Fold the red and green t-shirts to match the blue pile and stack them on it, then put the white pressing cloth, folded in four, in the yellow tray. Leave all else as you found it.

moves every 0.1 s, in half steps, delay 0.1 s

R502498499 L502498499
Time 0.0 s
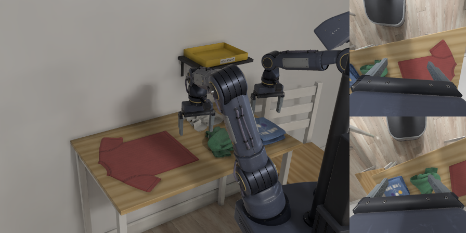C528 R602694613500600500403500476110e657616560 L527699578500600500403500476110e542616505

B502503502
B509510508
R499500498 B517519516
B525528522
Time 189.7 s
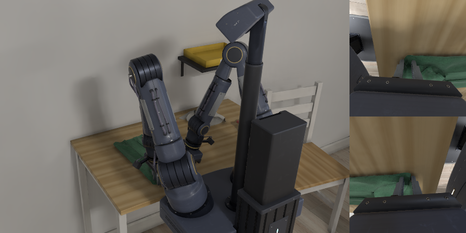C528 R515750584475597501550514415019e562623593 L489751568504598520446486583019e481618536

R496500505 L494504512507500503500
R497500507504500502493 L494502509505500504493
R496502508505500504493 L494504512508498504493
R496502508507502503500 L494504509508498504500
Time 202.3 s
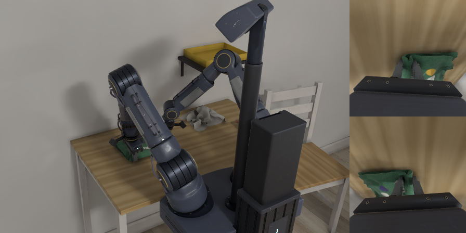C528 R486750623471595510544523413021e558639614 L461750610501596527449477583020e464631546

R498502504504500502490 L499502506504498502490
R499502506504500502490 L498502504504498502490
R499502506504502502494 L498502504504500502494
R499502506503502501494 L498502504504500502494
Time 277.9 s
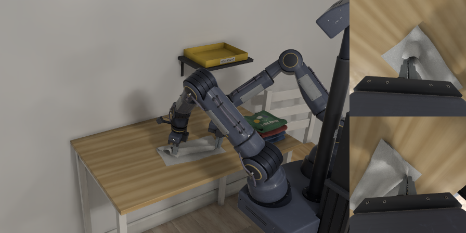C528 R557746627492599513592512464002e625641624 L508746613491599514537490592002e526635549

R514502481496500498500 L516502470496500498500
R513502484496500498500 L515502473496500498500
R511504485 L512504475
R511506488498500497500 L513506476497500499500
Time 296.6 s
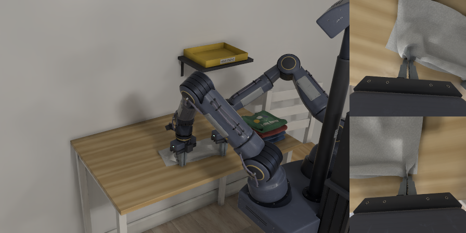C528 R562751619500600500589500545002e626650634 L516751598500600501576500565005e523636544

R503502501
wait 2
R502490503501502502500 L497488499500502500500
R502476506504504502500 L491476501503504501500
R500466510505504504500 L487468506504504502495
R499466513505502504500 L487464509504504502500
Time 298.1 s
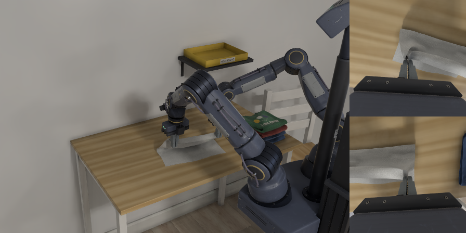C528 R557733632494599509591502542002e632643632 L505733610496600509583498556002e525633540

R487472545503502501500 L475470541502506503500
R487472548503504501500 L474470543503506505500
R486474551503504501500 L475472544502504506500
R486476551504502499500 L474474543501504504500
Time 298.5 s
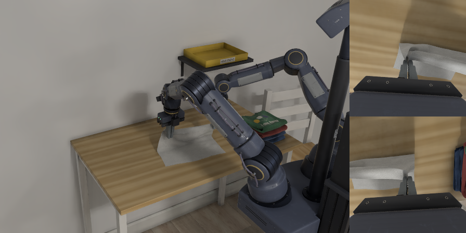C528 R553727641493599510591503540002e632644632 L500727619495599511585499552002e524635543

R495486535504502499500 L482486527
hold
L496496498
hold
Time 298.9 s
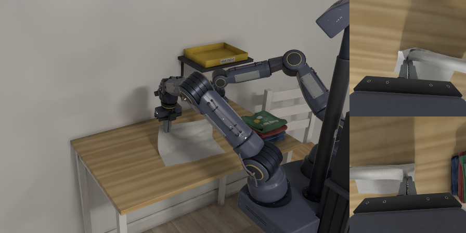C528 R551724646492599512592503540002e631645633 L498725624495599511587499550002e523638547

hold
hold
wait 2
R517504486 L506502481501498504500
R524510468501502497500 L518506466
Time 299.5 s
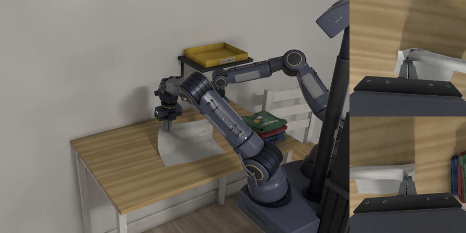C528 R551724646492599512592503540002e631645633 L498724624494599512587499550002e523638547

R525512463 L521508461
R525514466 L518510463499498503500
R522518468499502496500 L514514468
R520524466 L513518469498498501500
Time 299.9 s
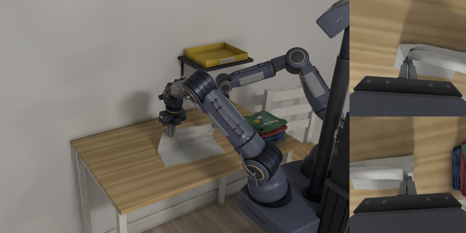C528 R555727638493599512592502540002e633642631 L503727617493599512586500550002e525634542

R519530467498500497500 L510522469497498499500
R518532470496500498500 L510524469496498501500
R518532473 L509526474496498501500
R517532476498502497500 L507526475
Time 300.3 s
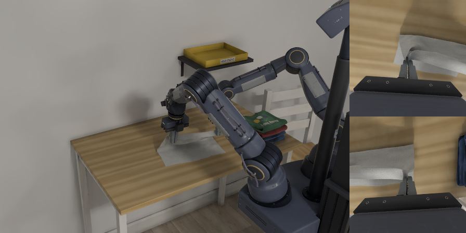C528 R558733632494599510592502540002e633642631 L505732611493599510586501551002e526633540

R514532478498500497500 L507526475497498499500
R515532480498500497500 L507524478497498499500
R515530483498500497500 L506524481497500499500
R513530484498500497500 L505524482497500499500
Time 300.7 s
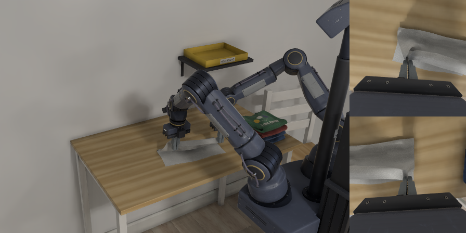C528 R559739628495600508592501540002e631643631 L507737607494599509586500551002e525633539

R511530488498502497500 L505524482496498501500
R509528489498502497500 L503522483496498501500
R510518493 L500514490
hold
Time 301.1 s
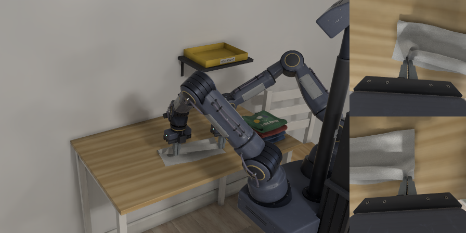C528 R561746625497600506592501539002e629646632 L508742604496600506586501551002e524634540

hold
hold
R500486507498500497500 L503484505497500499500
R495470513e507506510 L506470513496502498500
R491458518495500496500e508504509 L504458519496504498500
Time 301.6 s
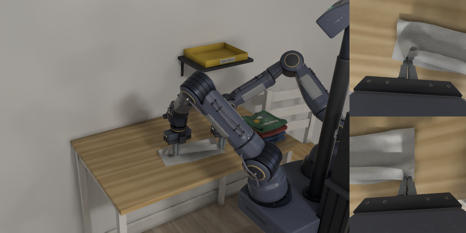C528 R560745625497600506592501540002e629646632 L509742604496600506586500550002e524635540

R490452524495500496500e506502505 L500454524494504499500
R483438536495500496500 L495444535493504497500
R480430545495500496500 L490434546492504496500
R477424548495500496500 L485430549489504495500
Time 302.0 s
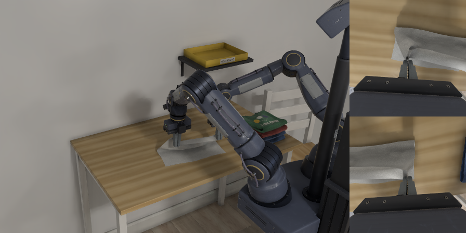C528 R557734630499600502592500540002e630646633 L509732610499600502588500548002e525634542

R480426545495500496500 L486430546489506495500
R483432539496500498500 L488434540492504496500
R489442530497500499500 L492440530493502497500
R492452520 L493446522493502497500
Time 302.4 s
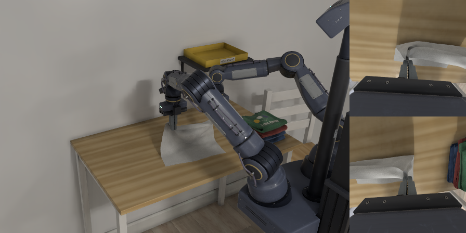C528 R553720639502600498592499540002e628647633 L505719619502600496589500545002e525637550

R494458516499500498500 L496452515495502496500
R498476508 L497472507496502498500
L501488502
hold
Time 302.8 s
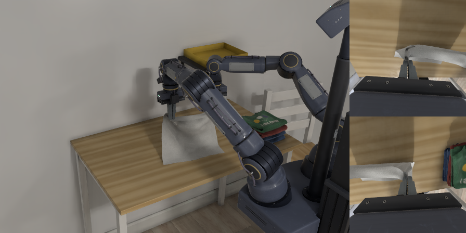C528 R551711644503600497592499540002e626647631 L504708624505599491590500544002e525639555

hold
hold
hold
hold
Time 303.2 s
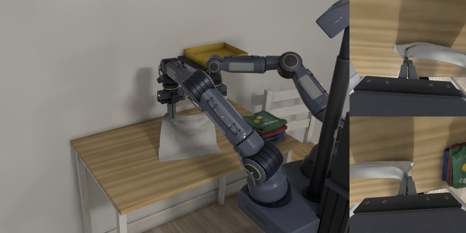C528 R551711644503600497592499540002e626647631 L504708624505599491590500543002e525639555

hold
hold
hold
hold
R494514516505502504500 L495520518508500504500
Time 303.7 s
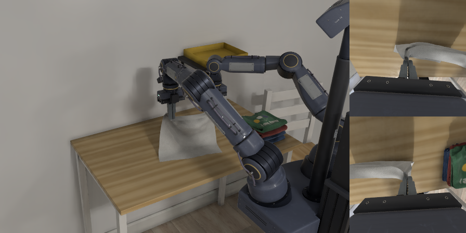C528 R551711644503600497592499540002e626647631 L504708624505599491590500543002e525639555

R487530534510504508500 L488542535516498509500
R484540543511504509500 L485554545520498511500
R485540545514502510500 L485552545520498511500
R483540546514502510500 L484550547518498509500
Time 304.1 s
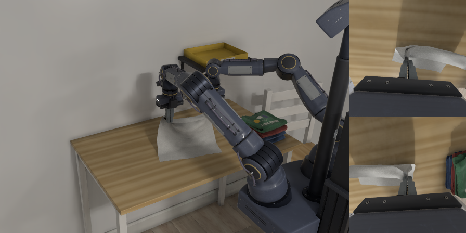C528 R548717651498600503593501538002e626650633 L501717631499600501590500544002e524641556

R481542547513504508500 L483548549518496509500
R481542550513506508500 L483546549516496509500
R483542546513506508500 L483544546516496509500
R484544543511504509500 L484544543515496507500
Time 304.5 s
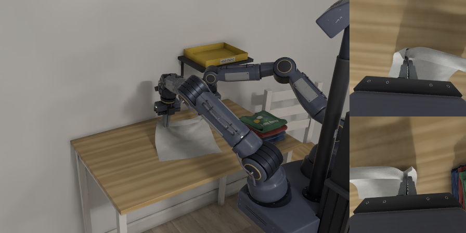C528 R543727661492599513593502535002e623654634 L496727641493599512588500547002e522646561

R486544539510504508500 L484544540512496506500
R488538532510506508500 L488538532512494506500
R493526525510506508510 L493526525512496506510
R499512513506502505508 L496512512508498504508
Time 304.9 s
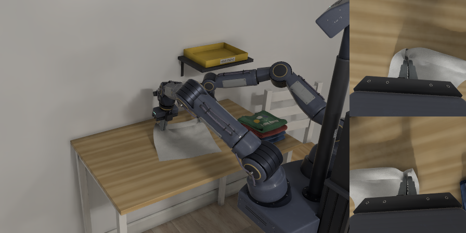C528 R540736669488597521595505532002e621660636 L493737649488597521587500550002e521652566

R505502507501500502518 L498504501501500502518
R508498502500500500500 L499498498500500500500
R507498500500500500526 L496496498500500500518
R507496500 L495496496
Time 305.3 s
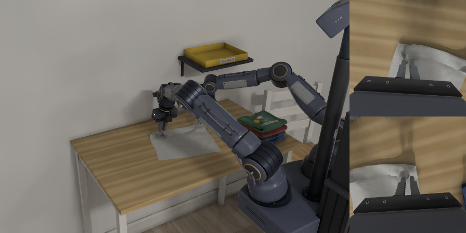C528 R540737671487597522595506532011e621660636 L492738650487597523586500550011e520653566

R506496498500502500500 L495496493500498500500
R509492492497512502500 L496490488501486497500
R514486481495524503500 L498482480500476493500
R520478469493530505500 L500474468499470491500
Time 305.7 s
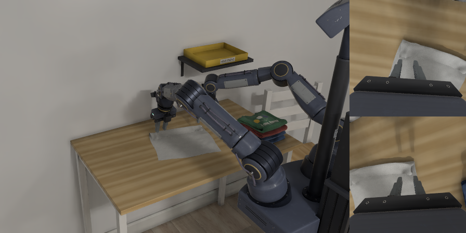C528 R542736670487597521596507526030e622659636 L491737648487597522583499556030e520653565

R523474462492530503500e519474496 L502470460499470491500
R525476459492530503500 L504472461500470493500
R525482459492530503500 L504478461500470493500
R523490462492530503500 L505488465500470493500
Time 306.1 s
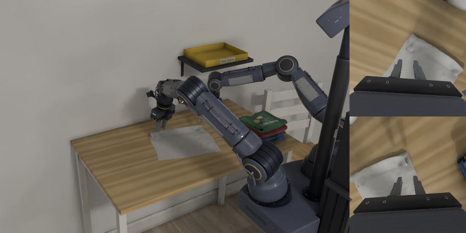C528 R546731662489598519599511503030e626652635 L491731641488597519568494573030e521647561

R519496467494530502500 L504494468498472494500
R517498469494530502500 L507498471498472494500
R517498469494530502500 L505498472498470494500
R518500470494530502500 L505500472498472494500
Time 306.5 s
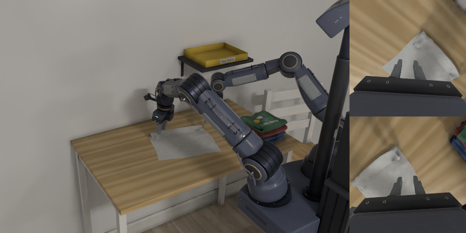C528 R550730655491598517597512480030e628647633 L491730634489598516550492586030e523643557

R517500469494530502500 L505500472498472494500
R516500467494530502500 L507498471498470494500
R514500468493530500500 L508498473497472495500
R516502470493530500500 L506500474497472495500
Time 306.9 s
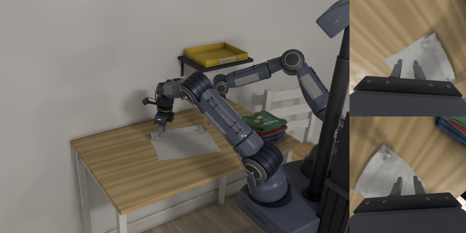C528 R553731649493599515591512461030e629644630 L492731629491599513532491594030e524640554

R513504469494530502500 L506502474498472494500
R513504469494528502500 L509502474498472494500
R513504469494528502500 L508502477498472494500
R512504472494530502500 L510502479498472494500
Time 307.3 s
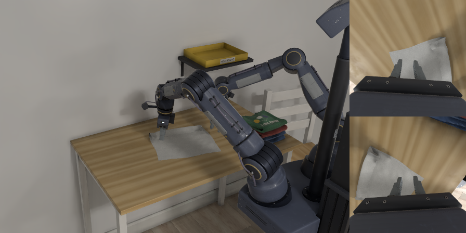C528 R555732642495599510579510439030e629641628 L493731623493599509509492599030e525638553

R509506472496530501500 L510502479498470494500
R508508470494530502500 L510504479498470494500
R508510473494528502500 L511506480497474495500
R507504485496518501500 L506502488499484498500
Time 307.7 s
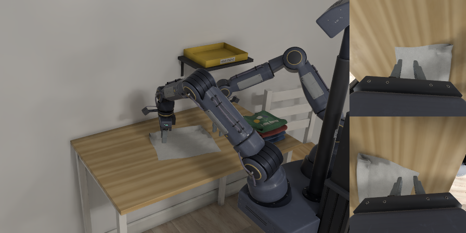C528 R557734636496600507563508423030e629639626 L495733618496600506487493599030e526637552

R504500495
R503498498
L503498501
R502502499500502500500 L503502501
R497516495497512499500 L499516496497498499500
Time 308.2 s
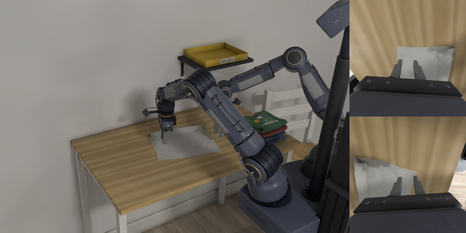C528 R558734634497600506559507419030e629639625 L495733618496600506482493598030e526636551

R493530493496522498500 L497534492495496496500
R492538491496526498500 L496542491495496496500
R492538491494528499500 L494542492495496496500
R492538488494530499500 L496542491495496496500
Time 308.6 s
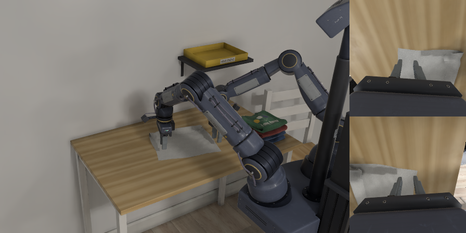C528 R556741633499600504545504411030e625642625 L494740616498600503479497598030e524639554

R493536490494526499500 L497538492495496496500
R495522493497516499500 L498522494
hold
hold
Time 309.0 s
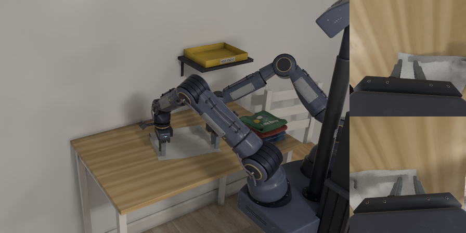C528 R554747632500600501530500405030e620646625 L493747615501600500477500597030e521644557

hold
R503504501 L502504499
R503510501 L501512497
R501514502498500501500 L499516496
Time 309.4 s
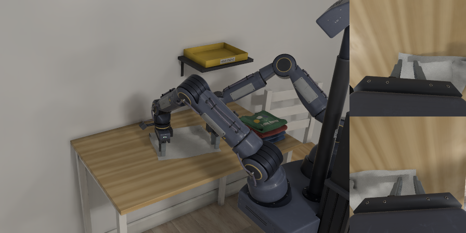C528 R554748632500600501530501405030e620646625 L493748615500600500477500597030e521644557

R501514502 L499512496
L501506497
hold
hold
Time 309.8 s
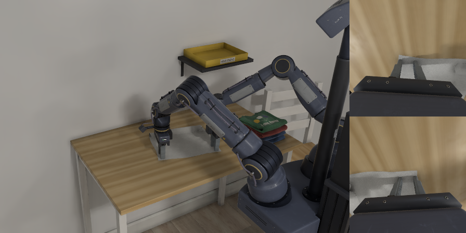C528 R554750632500600500530500405030e619648626 L493750614500600500477500597030e521645557

R502500499
R502502499 L503502501
R503504501 L503504501
R503504501 L502506499
R503504498 L502504499501498502500
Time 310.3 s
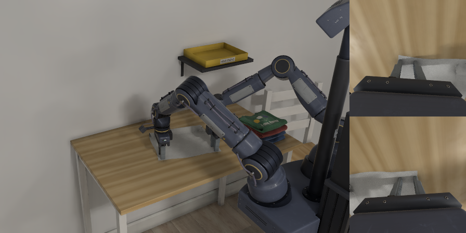C528 R554751632500600500530500405030e619648626 L493751615500600500477500597030e520646557

R503504498500500500497 L502506499501498502497
L502506499500500500496
L502506499500500500508
R502506499499500498496 L502506499500500500500
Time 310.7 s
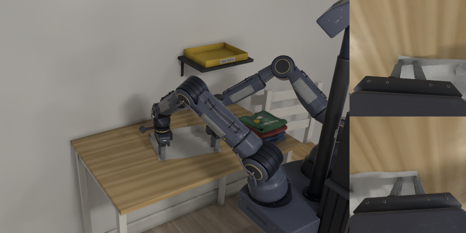C528 R554751632499600500530500405030e619648626 L493751615500600500477500597030e520646558

hold
hold
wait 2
R503506501500500500503
hold
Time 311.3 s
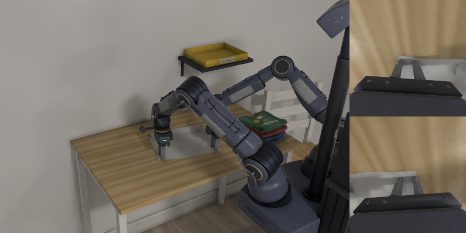C528 R554751632500600500530500405026e619649626 L493751615500600500477500597028e520646558

hold
R503506498500500500496 L503504498500500500497
R503504498
L502506499
hold
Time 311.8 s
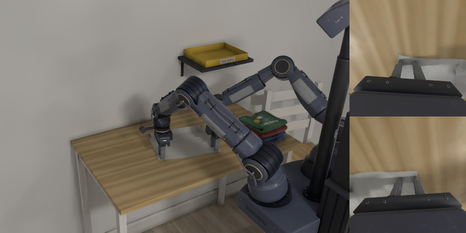C528 R554751632500600500530500405029e619649626 L493751615500600500476500597028e520646558

hold
R503506501 L502504499
R503506501500500500497 L502504499500500500497
hold
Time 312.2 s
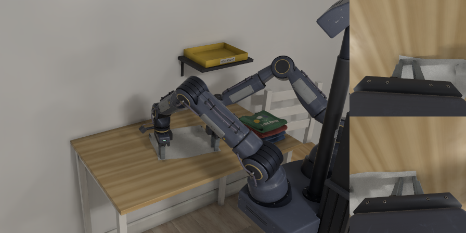C528 R554751632500600500530500405025e619649626 L493751615500600500476500597025e520646558

R503506498500500500497 L503506498500500500497
R503504498
R502504499500500500497 L503506498500500500497
R503506501
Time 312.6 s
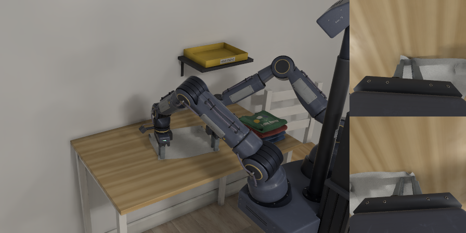C528 R554751632500600500530500405020e619649626 L493751615500600500476500597020e520646558

R503506501500500500497 L502504499500500500497
hold
R504504499500500500497 L502506499500500500497
hold
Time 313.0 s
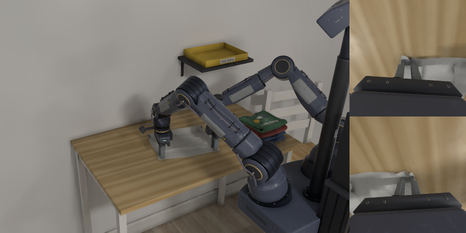C528 R554751632500600500530500405015e619649626 L493751614500600500476500597015e520646558

R503506501
hold
R503506501499500498494 L502504499500500500493
R503504501500500500494 L502504499500500500493
R504506499500500500495 L502506499500500500495
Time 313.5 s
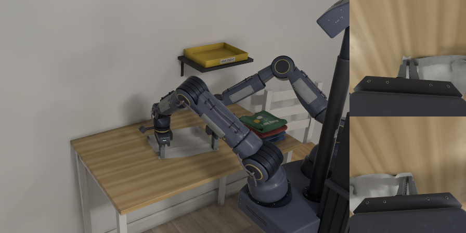C528 R554751632500600500530500405004e619649626 L493751614500600500476500597004e520646558

hold
hold
hold
L502504499
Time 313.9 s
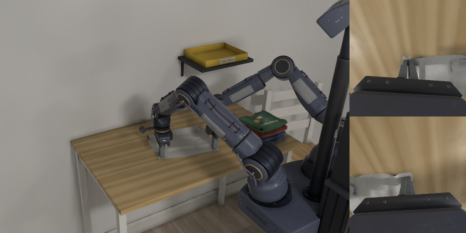C528 R554751632500600500530500405000e619649626 L493751614500600500476500597004e520646558

R504504499
L502506499
R504506499
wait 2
R504492499499502498510 L502492499500502500510
R504480499499502498518 L502480499500502500518
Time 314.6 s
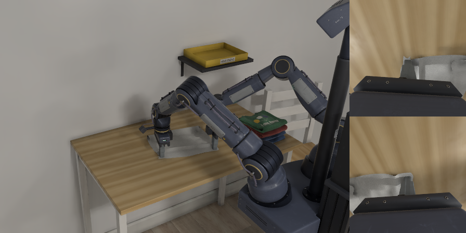C528 R554751632500600500530500405000e619649626 L493751615500600500476500597000e520646558

R500478500 L501478502
R499484503501500502530 L502484503501500502532
R500492507 L500490507
R498494511500500500516 L500492510498500501534
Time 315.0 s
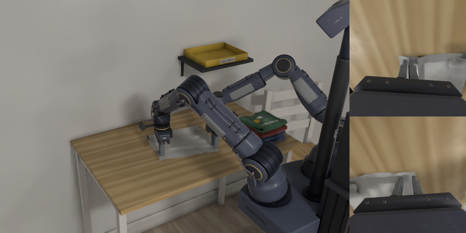C528 R554748632500600500529500404031e620647626 L493748615500600500477500597012e521645557

R497496514 L497496514
R499496516 L499498516500500500500
R500498510
L502496503
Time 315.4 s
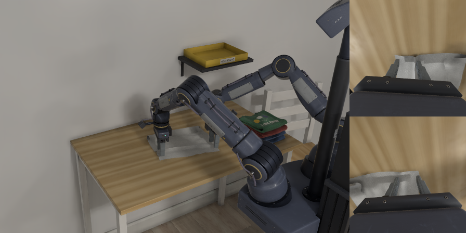C528 R553747635500600499529499404047e620648627 L492748618500600500477500597046e521646559

hold
R503498501
R503500501 L503500501500500500503
R502506499 L502504499500498500500
